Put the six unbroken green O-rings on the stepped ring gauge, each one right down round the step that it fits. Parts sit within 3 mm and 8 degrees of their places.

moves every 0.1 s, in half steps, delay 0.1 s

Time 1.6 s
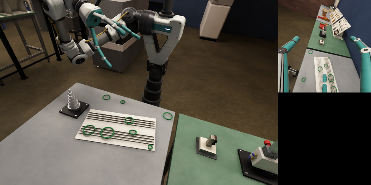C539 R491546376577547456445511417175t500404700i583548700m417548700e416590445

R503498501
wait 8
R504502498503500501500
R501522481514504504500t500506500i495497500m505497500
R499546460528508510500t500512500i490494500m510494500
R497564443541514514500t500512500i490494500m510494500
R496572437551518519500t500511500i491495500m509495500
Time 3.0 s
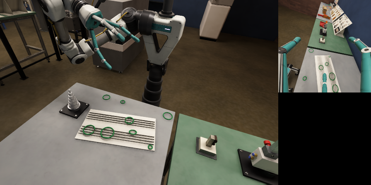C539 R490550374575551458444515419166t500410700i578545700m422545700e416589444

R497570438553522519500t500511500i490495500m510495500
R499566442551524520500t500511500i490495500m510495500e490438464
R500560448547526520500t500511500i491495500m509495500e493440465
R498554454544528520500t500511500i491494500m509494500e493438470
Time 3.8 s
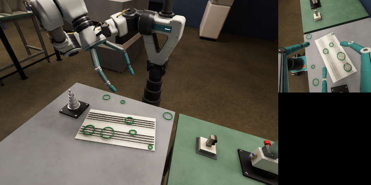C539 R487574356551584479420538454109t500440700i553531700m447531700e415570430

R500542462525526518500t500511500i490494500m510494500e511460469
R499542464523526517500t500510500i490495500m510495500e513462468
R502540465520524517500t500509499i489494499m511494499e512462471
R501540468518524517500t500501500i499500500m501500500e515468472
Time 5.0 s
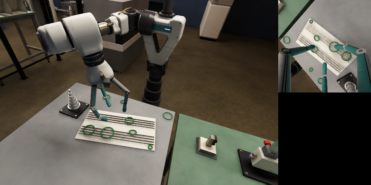C539 R484596340522597497402522501073t500457699i537521699m463521699e425557413

R499524480504508507500
R500522482
R501522484501502502500
R499522485
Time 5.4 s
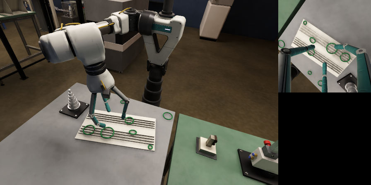C539 R484601336518598499402518507073t500457699i537521699m463521699e427554411

R500520487
R501518488
R502518490
R503516492
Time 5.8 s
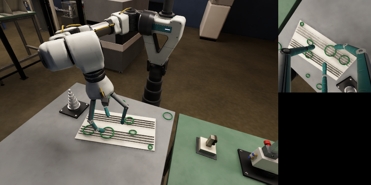C539 R483605333518598499402518508073t500457699i537521699m463521699e429555410

R502516495
R502514495
R501514497
R502512499
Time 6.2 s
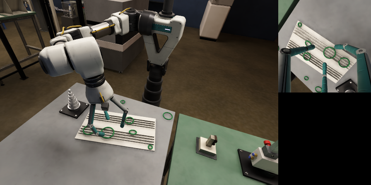C539 R483608332518598499402518508073t500457699i537521699m463521699e429557409

R503512501
R503510501
R503510501
R503508501
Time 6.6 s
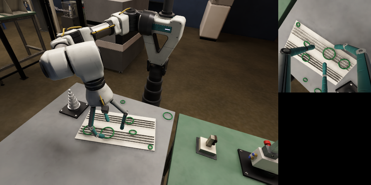C539 R483611332518598499402518508073t500457699i537521699m463521699e429558410

hold
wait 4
R504496503
R505496502
hold
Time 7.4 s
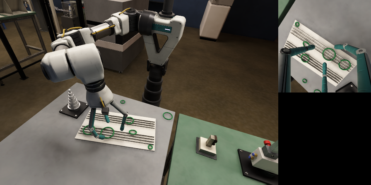C539 R483612332518598499402518508073t500457699i537521699m463521699e429559410

hold
hold
R503516510
R503534519
R503550523
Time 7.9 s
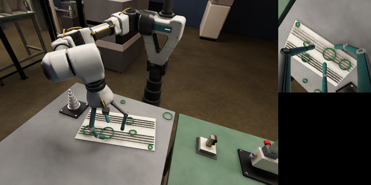C539 R483612332518598499402518508073t500457699i537521699m463521699e429559410

R503552519
R502544512
R503530505
R504516503
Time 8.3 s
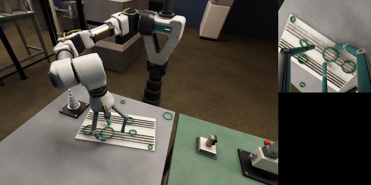C539 R483621335518598499402518508073t500457699i537521699m463521699e427564413

R503506501
hold
hold
hold
R503498501t500503493i497498493m503498493
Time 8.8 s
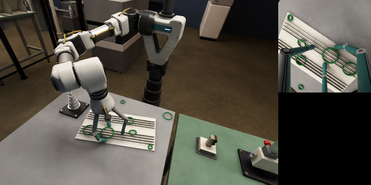C539 R483623335518598499402518508072t500457699i537521699m463521699e427565413

Rt500503499i496498500m504498500
Rt500503499i496498499m504498499
Rt500502500i497498499m503499499
hold
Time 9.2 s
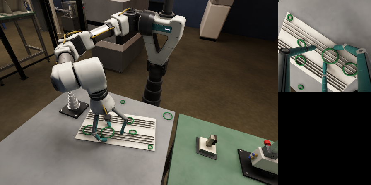C539 R483623335518598499402518508065t500461697i534519697m466519697e427565413

R503496501t500501498m502499498
R503490501
R503484501i499500500
R503472501
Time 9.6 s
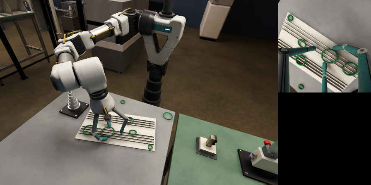C539 R483623335518598499402518508061t500462694i532518694m468518695e427565413

R501460502
R489442510
R474430523
R452426541
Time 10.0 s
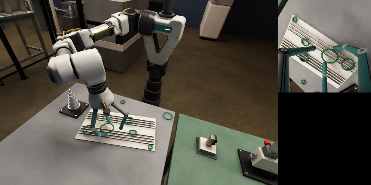C539 R482616336518598499402518508061t500462694i532518695m468518695e427562413

R432430556
R419438565
R414442568501500502500
R412444569
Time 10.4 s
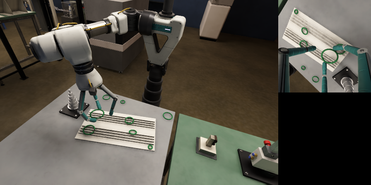C539 R470604345517598498402518508061t500462694i532518695m468518695e419557421

R414446568
R411456572e451472583
R409466573e451466591
R409480573
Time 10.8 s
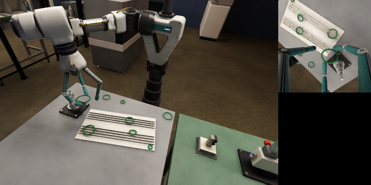C539 R454596357517599498402517508061t500462694i532518695m468518695e409553434

R414490568
R431500557
R449506541
R474506523
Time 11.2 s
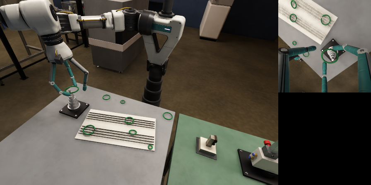C539 R439595368517599498402517508061t500462694i532518695m468518695e402549449

R489502510
hold
hold
hold
R504520498506500503500
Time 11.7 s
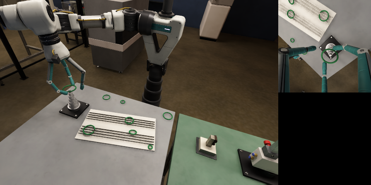C539 R437596370517599499402517508061t500462694i532518695m468518695e401550452

R504546495514500509500
R506574494521500514500
R506586494524500515500
R505580497518500513500
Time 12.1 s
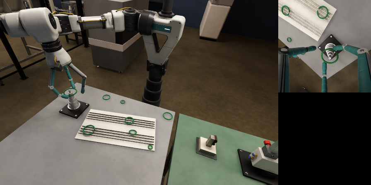C539 R437602369513599505401513509062t500462694i532518695m468518695e403551448

R504566498m501500499
R502546499
R502528499
R502516499
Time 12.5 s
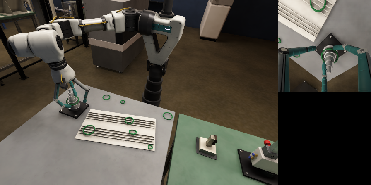C539 R437615369508599513401506509063t500462694i533518695m466518694e405555444

R503510501
R503508501
Ri498500499
R503500505
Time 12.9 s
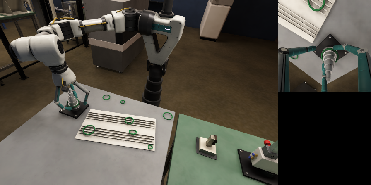C539 R437618369508599513401506509064t500462694i534518695m466519694e405556444

R503498510497500499500
R504498512489500501500
R504500512479500502500
R504502507479500502500
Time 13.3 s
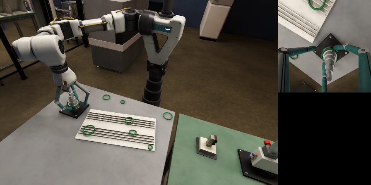C539 R437618370508599511401507509064t500462694i535519694m467519694e404557446

R502504504483500502500
R503510501491500500500
R502514499496500500500
hold
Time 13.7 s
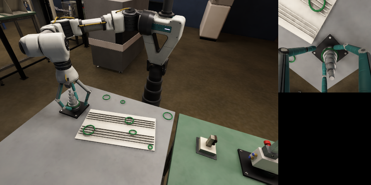C539 R437620370507600500401506508064t500462694i535519694m467518694e402557453

hold
hold
hold
R499498503t500499500i497500500m501500500
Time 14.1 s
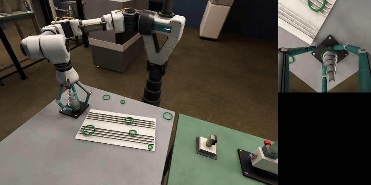C539 R437621370507600500401507508064t500462694i535519694m466518694e402558453

R493498504t500497502i500501502m499501502
R481496503t500495505i502502505m497503505
R473490505i503503505m497503505
R478466505m498502503
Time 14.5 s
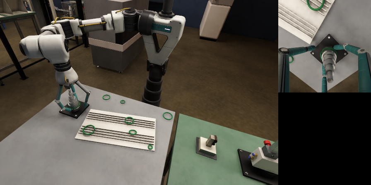C539 R435621370507600500401507508068t500459697i536520697m465520696e402558454

R488436504
R498404501
R503388501
R504380500
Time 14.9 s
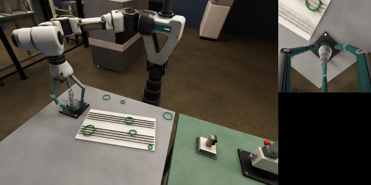C539 R432612370507600499401507508073t500457699i538522700m463522699e401555454

R504386500e501454486
R503418501
hold
hold
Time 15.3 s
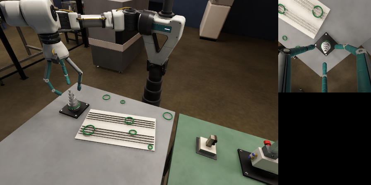C539 R432594370507600499401507508073t500457699i538522700m463522699e402547452

R503496501
hold
hold
hold
R534498500t500503492i497498495m503498492
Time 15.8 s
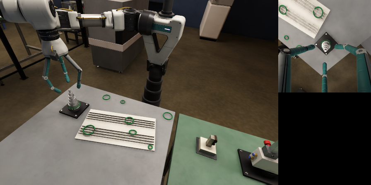C539 R432592370507600500401507508073t500457699i538522700m463522699e402546451

R567498499t500505487i496497490m505497487e505486484
R602500496t500505487i495497487m504497487e509482470
R620500496499500503500t500504489i497498487m502499489
R631506496t500504499i496498499m504498499
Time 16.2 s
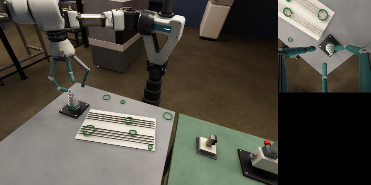C539 R441592370506600500401506508061t500463687i533518690m468518687e403544448

R634510497501502502500t500510497i488493498m512493496
R634520497t500500498i500500497m500500498
R633526495i503502494
R630532494500500500500t500494499
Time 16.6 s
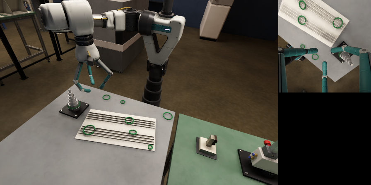C539 R463594369505600500401505509043t500471682i524513684m477513682e407544437

R631532496499500503500
R631532496
R631532496499502503500
R631532496
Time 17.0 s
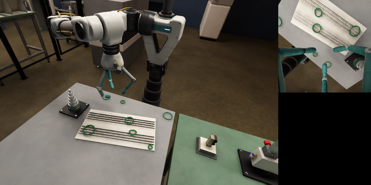C539 R485600368503600500400503509058t500465681i531518681m470518681e416547423

R631532496
R630532497
R630532497501500502500
R631532496499502503500
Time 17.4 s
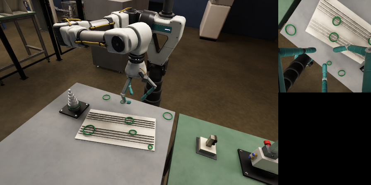C539 R508606368502600500401502510058t500465681i531518681m470518681e429549408

R630534494
R631534496
R629532495498500501500
R627532496
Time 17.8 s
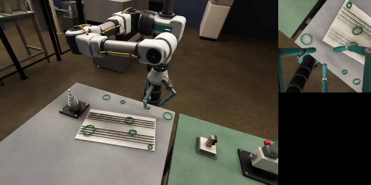C539 R530612367501600500401501511058t500465681i531518681m470518681e447552396

R621534497500500500500
R592542499
R556548500500502500500
R527536499
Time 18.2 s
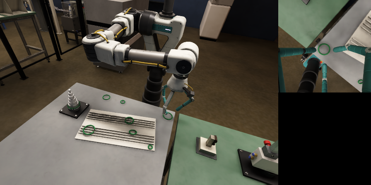C539 R550619366500600501401500511058t500465681i531518681m470518681e465555389

R510518502
hold
hold
hold
